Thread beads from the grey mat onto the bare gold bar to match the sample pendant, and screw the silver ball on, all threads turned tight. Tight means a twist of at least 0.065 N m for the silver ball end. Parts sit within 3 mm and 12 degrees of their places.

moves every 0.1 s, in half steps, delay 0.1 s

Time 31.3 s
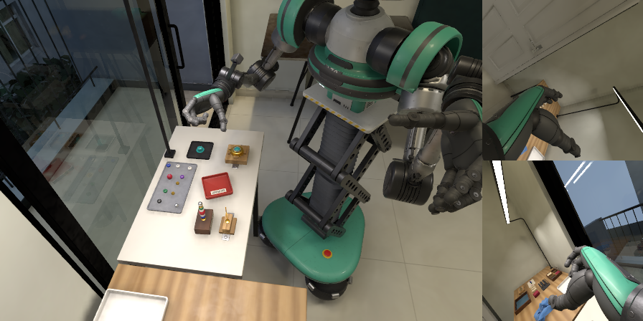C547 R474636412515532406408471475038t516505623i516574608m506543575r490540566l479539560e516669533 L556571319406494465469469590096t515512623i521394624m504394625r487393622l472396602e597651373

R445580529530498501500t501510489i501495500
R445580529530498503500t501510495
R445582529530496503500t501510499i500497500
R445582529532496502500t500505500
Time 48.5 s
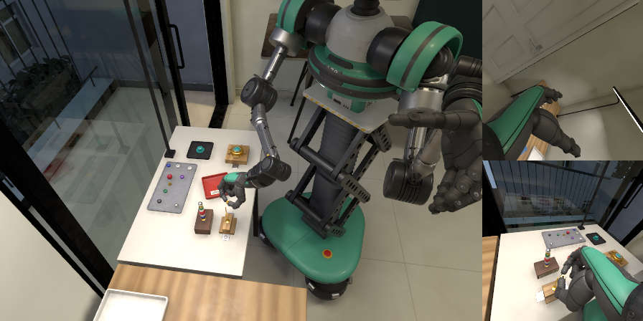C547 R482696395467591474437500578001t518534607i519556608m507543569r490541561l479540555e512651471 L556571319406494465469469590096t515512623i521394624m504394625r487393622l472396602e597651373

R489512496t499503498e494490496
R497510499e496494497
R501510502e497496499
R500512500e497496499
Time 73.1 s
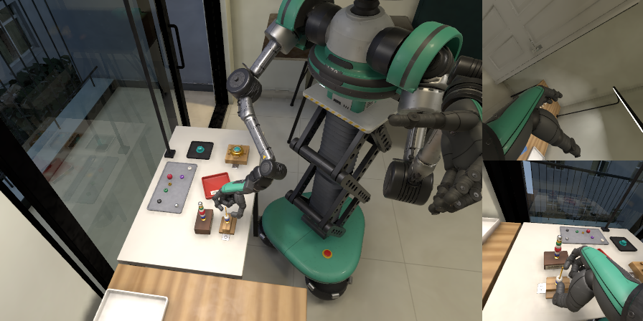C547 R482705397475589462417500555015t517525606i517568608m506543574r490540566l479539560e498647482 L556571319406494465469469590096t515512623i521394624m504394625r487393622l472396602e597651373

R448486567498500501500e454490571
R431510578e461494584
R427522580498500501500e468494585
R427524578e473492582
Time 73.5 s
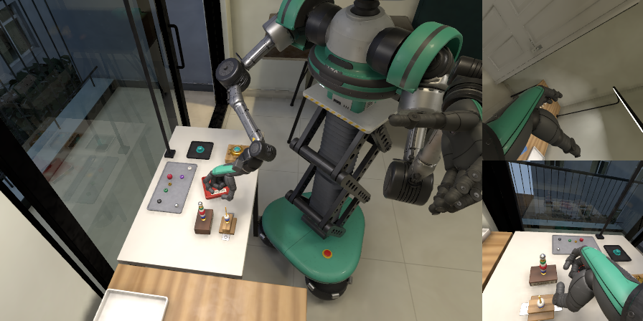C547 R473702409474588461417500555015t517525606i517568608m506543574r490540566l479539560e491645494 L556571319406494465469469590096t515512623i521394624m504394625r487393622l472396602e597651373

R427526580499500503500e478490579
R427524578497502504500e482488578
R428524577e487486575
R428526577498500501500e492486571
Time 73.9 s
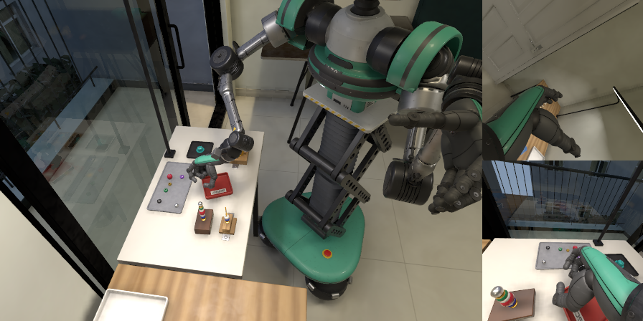C547 R455708428473587460417500556015t517525606i517568608m506543574r490540566l479539560e485643515 L556571319406494465469469590096t515512623i521394624m504394625r487393622l472396602e597651373

R428524577496500502500e495482567
R429524579
R430522576498500501500
R438520565498500501500
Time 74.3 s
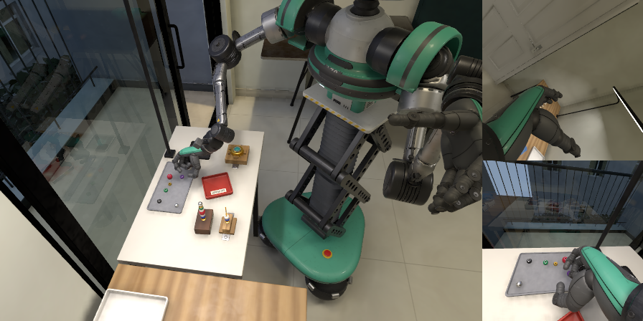C547 R440713445472586458417500556015t517525606i517568608m506543574r490540566l479539560e485639529 L556571319406494465469469590096t515512623i521394624m504394625r487393622l472396602e597651373

R452518552
R469510533
R484504517
R495502504
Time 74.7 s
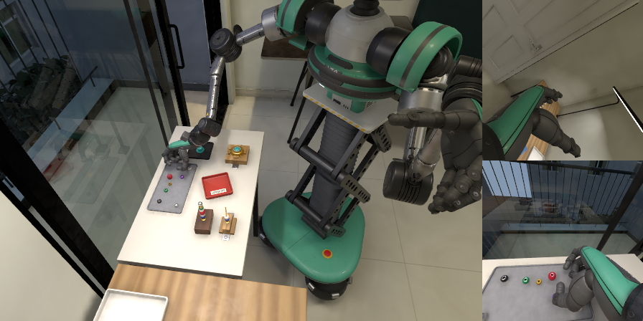C547 R431716454472586457417500556015t517525606i517568608m506543574r490540566l479539560e485638533 L556571319406494465469469590096t515512623i521394624m504394625r487393622l472396602e597651373

R499504503
Re496496497
R500500500
hold
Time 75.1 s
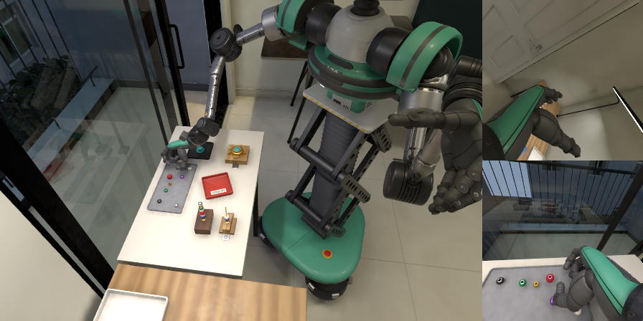C547 R431717455472586458417500556015t517525606i517568608m506543574r490540566l479539560e485638533 L556571319406494465469469590096t515512623i521394624m504394625r487393622l472396602e597651373

hold
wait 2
R495506489
R488514479498500501500
R484522472
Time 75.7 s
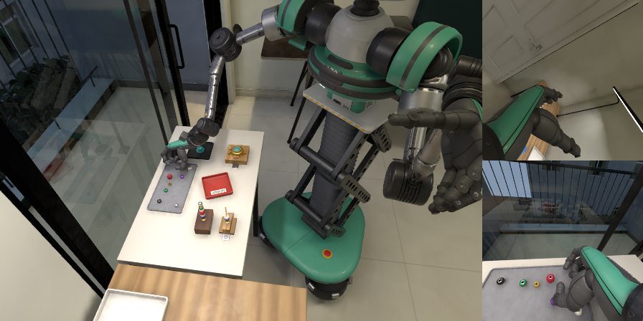C547 R430718453472586457417500556015t517525606i517568608m506543574r490540566l479539560e485639531 L556571319406494465469469590096t515512623i521394624m504394625r487393622l472396602e597651373

R482526471
R489526481
R497522495
hold
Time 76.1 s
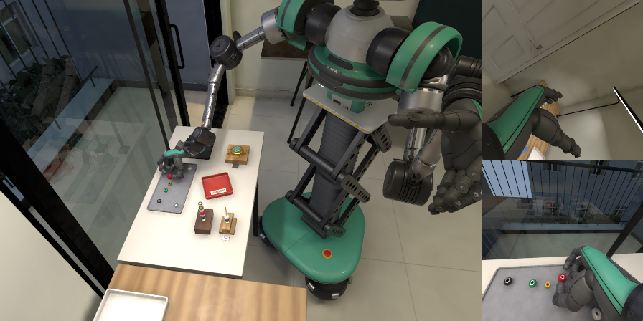C547 R427723449472586457417500556015t517525606i517568608m506543574r490540566l479539560e486642525 L556571319406494465469469590096t515512623i521394624m504394625r487393622l472396602e597651373

R501502502
R500500500
Rt500505500i500495500
hold
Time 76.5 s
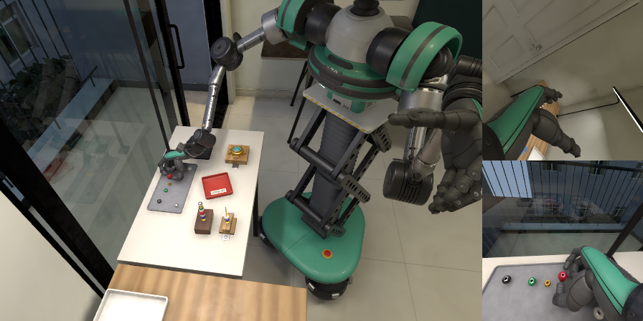C547 R427724449471586457417500556015t517525606i517568608m506543574r490540566l479539560e486643525 L556571319406494465469469590096t515512623i521394624m504394625r487393622l472396602e597651373

Rt501504500i501495500
Rt501502500i501495500
Ri500495500
Rt500499500i500499500
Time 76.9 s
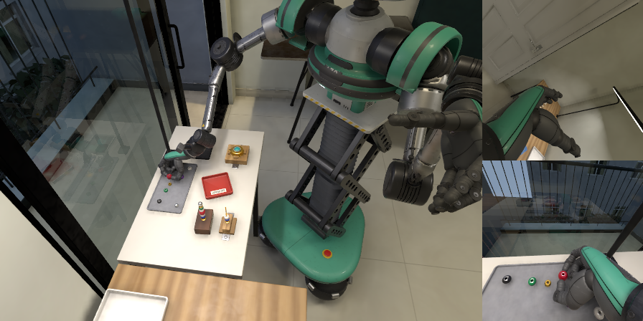C547 R427724449471586457417500556008t518530607i518563608m506543574r490540566l479539560e486643525 L556571319406494465469469590096t515512623i521394624m504394625r487393622l472396602e597651373

Rt500500499i500499499m500500499r500500499l500500499
Rm501500497r500500497l500500497
Rt500503499i500497499
Rm500500497r500500497l500500497
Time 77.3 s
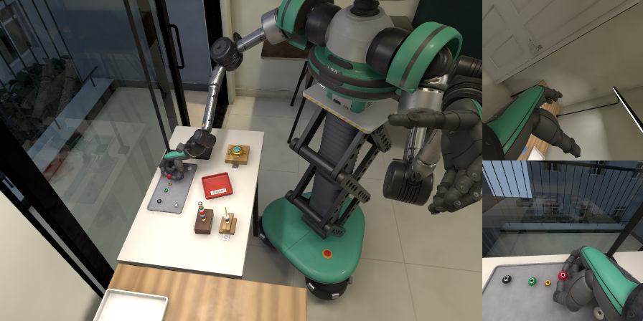C547 R427724449471586457417500556008t518529606i518562608m506543572r490540564l479539558e486643525 L556571319406494465469469590096t515512623i521394624m504394625r487393622l472396602e597651373

Rm500500497
Ri500497499r499501498l500501498
Rm500501498
R500496500
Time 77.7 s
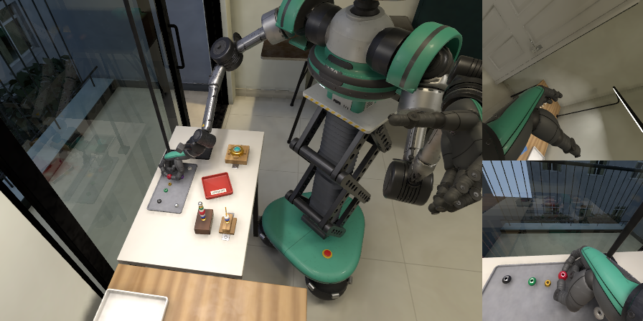C547 R427724449471586457417500556006t518531606i518561608m507543568r490541561l478540555e486643525 L556571319406494465469469590096t515512623i521394624m504394625r487393622l472396602e597651373

R500488500
R500478500
R500468500
R514462489e493482503
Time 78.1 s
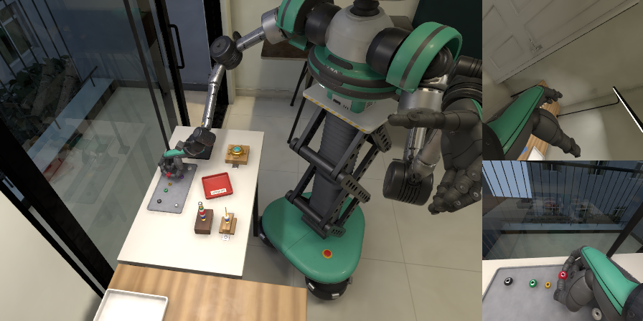C547 R427721449471586457417500556007t518531606i518561608m506544568r490541561l478540555e485642526 L556571319406494465469469590096t515512623i521394624m504394625r487393622l472396602e597651373

R536462469
R555466449
R570470437
R576470432e501510455
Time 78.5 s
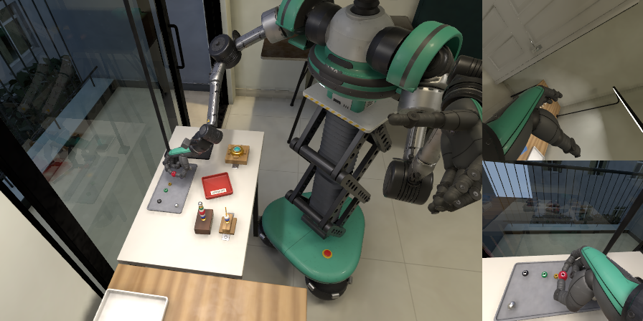C547 R438712439471586457417500556007t518531606i518561608m506544568r490541561l478540555e485641523 L556571319406494465469469590096t515512623i521394624m504394625r487393622l472396602e597651373

R578472431e500508449
R577470429e503510443
R578470431e509514440
R577470429e513512436
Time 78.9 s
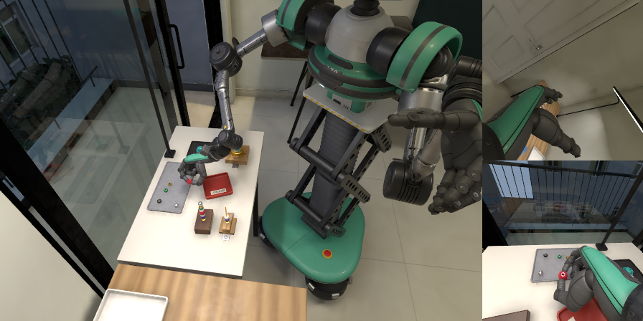C547 R454706424471586457417500556007t518531606i518561608m506544568r490541561l478540555e486643511 L556571319406494465469469590096t515512623i521394624m504394625r487393622l472396602e597651373

R578472431e516510432
R578470431
R576470432
R572472434
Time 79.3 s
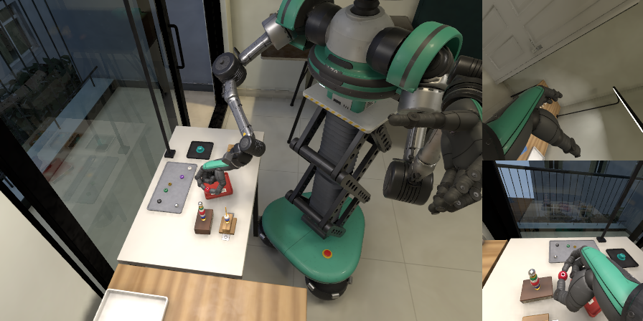C547 R471700409471586457417500556007t518531606i518561608m506544568r490541561l478540555e490645496 L556571319406494465469469590096t515512623i521394624m504394625r487393622l472396602e597651373

R567476441500498500500e528500433
R553480454e521496447
R534486470
R517494485
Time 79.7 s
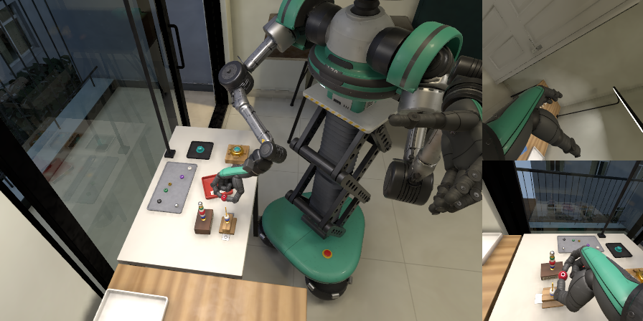C547 R482696399471586457417500555007t518531606i518561608m506544568r490541561l478540555e494645486 L556571319406494465469469590096t515512623i521394624m504394625r487393622l472396602e597651373

R505500496
hold
R498504501
hold
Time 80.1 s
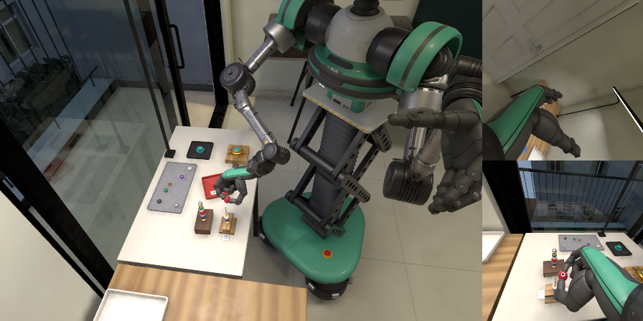C547 R483696398472585457417500555007t518531606i518561608m506544568r490541561l478540555e496646484 L556571319406494465469469590096t515512623i521394624m504394625r487393622l472396602e597651373

hold
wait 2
R496500491
R494502483
R496504482
